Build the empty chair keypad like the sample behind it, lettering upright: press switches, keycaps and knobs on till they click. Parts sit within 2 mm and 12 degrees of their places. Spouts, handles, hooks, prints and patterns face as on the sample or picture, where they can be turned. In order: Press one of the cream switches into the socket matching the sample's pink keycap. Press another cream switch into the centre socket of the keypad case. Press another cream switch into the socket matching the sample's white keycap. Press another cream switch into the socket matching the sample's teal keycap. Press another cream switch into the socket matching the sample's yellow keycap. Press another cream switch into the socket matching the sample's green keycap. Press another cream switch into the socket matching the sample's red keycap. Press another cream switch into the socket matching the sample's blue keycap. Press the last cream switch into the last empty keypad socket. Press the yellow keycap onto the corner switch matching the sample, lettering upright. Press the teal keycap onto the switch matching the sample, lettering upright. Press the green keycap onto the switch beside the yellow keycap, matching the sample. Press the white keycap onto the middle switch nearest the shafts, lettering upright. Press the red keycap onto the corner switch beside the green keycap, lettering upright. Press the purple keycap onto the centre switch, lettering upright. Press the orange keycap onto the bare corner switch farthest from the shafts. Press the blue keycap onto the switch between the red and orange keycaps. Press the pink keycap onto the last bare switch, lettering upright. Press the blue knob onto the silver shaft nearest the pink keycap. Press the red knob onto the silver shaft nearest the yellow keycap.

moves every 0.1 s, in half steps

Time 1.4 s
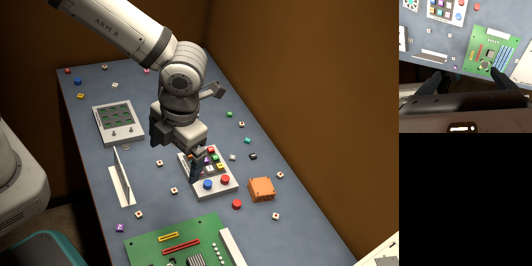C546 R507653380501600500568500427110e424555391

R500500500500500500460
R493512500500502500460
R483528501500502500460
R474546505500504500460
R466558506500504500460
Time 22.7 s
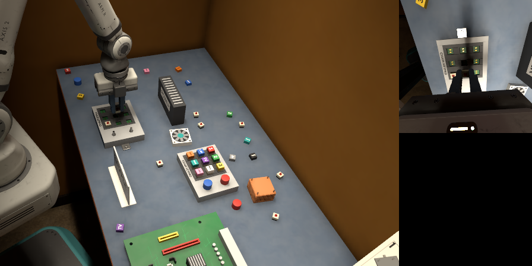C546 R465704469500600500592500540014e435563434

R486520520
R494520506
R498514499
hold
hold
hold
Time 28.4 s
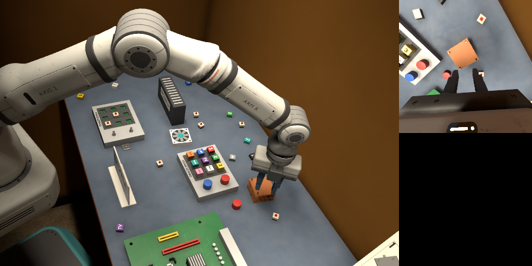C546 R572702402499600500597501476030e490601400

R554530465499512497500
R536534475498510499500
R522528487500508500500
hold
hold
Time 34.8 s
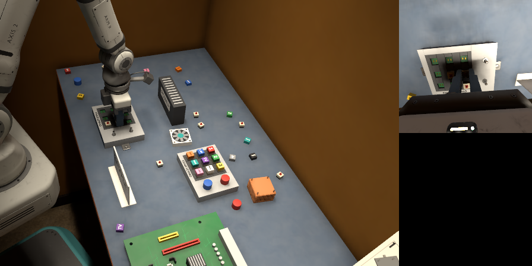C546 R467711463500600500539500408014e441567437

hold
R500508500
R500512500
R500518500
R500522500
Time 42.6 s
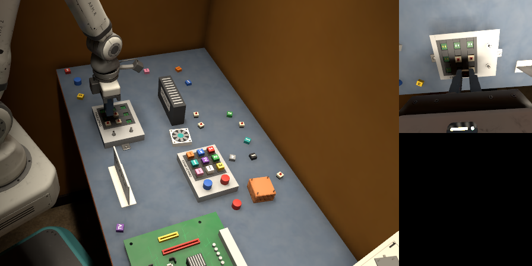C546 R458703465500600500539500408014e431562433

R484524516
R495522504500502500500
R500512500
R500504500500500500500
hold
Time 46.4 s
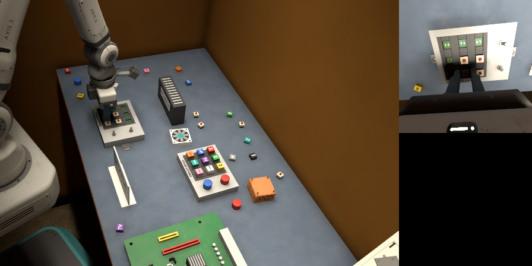C546 R456710467500600500539500408022e435566440

R500494500
R500482500
R509472496
R529468490500498500500
R554472483500496500508
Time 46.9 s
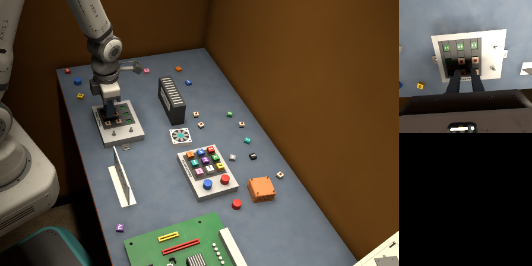C546 R461704466500600500540500408022e433563435

R574478477500494500500
R588482473500494500500
R599486471500494500500
R606488467
R607492466498496499500
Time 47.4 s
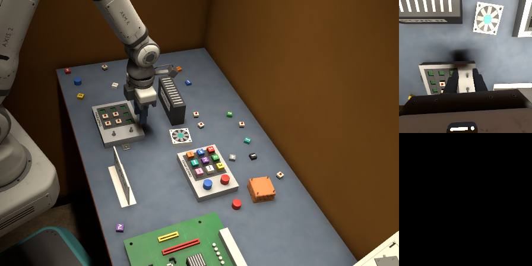C546 R486700458500600500544501410030e442564428

R606494467498494499500
R607496469500494500500
R607496468500494500500
R606496467
R606498467499496497500
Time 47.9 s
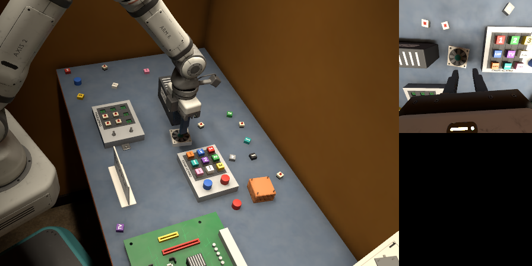C546 R515699449499600500549501413030e457571424

R607500466499494497500
R607500466500494500500
R607500469500494500500
R607502468
R606502467499496497500
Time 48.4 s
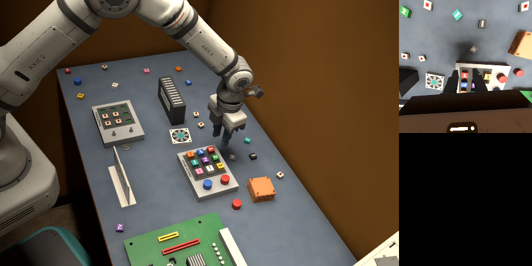C546 R544699441499600500553500415030e472582420

R606504467499494497500
R606506467500494500500
R607508468500494500500
R607508469
R600508469499496497500
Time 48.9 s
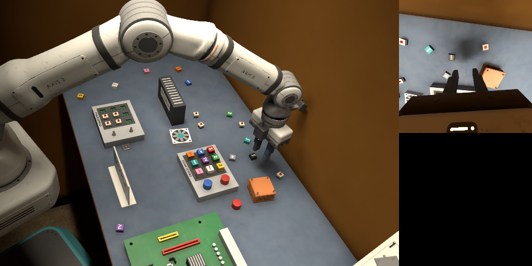C546 R573701432499600500557500418030e488602416

R591510473499494497500
R573514479501494498500
R556518484501496498500
R537514489
R516506496
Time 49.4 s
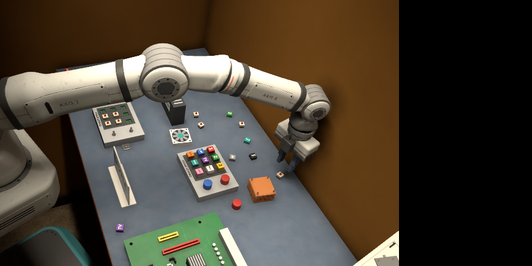C546 R588704427500600500560500420030e498624413

R503500499
hold
R500500500
R497510501500496500500
R493530500500490500500
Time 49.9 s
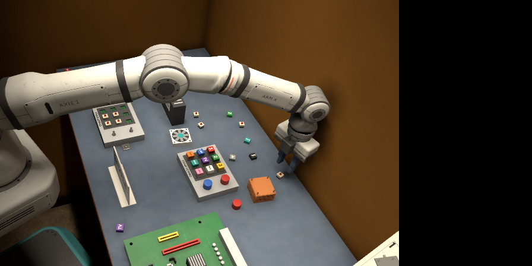C546 R588706427500600500562500422030e498625413

R491542499500490500500
R496542500
R498532499
R500522500
R500510500
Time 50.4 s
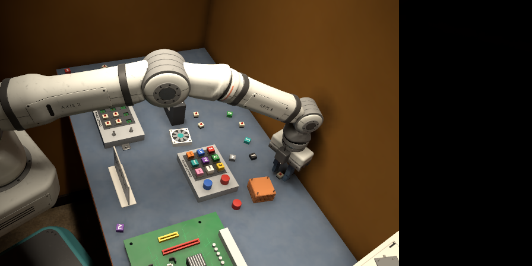C546 R587715427500600500565500424030e499628414

hold
hold
R500500500500500500470
hold
hold
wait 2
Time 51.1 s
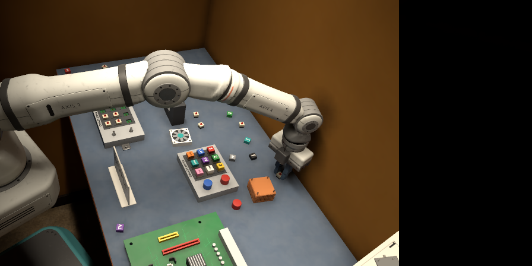C546 R587715427500600500565500424015e499628414

hold
hold
hold
R498486499
R497472501
R486460503500502500500
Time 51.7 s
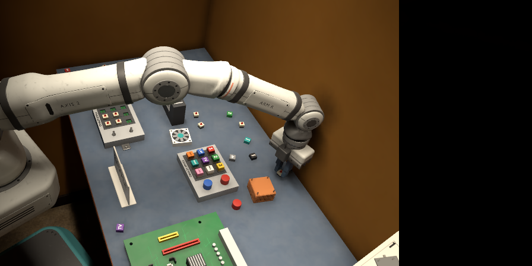C546 R586711427500600500564500423014e499626414

R471456510500504500500
R445458518500506500500
R425464525500506500500
R412472531500506500500
R402478535499506502500
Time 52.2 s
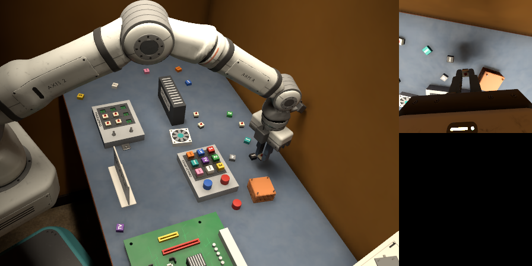C546 R568702434501600500560499420014e489603416

R400484536499508502500
R400486536501508503500
R401490534502506501500
R399492533500506500500
R398494535499508502500
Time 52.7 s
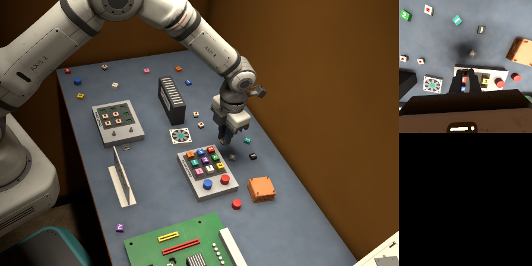C546 R541699443501600500555499416014e474584421

R400496536499508502500
R401498534501506503500
R401498534502506501500
R400500536500508500500
R400502536500508500500
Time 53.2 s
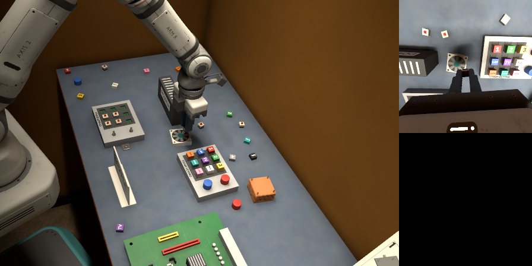C546 R514699453501600500548499413014e459573425

R400502536499506502500
R399504533501506503500
R401506534502508501500
R402508535500508500500
R409510532500506500500
